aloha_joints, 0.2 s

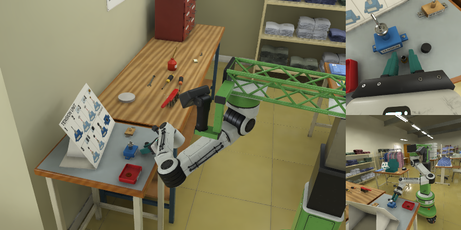R joints -62 70 108 128 -13 -70 105, 806 -34 21, 80 -6 -60, -8 -100 0, 30. Torso joints 446. Base. Camera 154 1249 1171, 30 -78 -54, -93 -38 3
[-1.087, 1.227, 1.891, 2.242, -0.223, -1.218, 1.824, 0.31, 0.446, 0.000, 0.000, 0.000]

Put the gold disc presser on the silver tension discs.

[-1.086, 1.224, 1.891, 2.241, -0.221, -1.222, 1.823, 0.10, 0.446, 0.000, 0.000, 0.000]
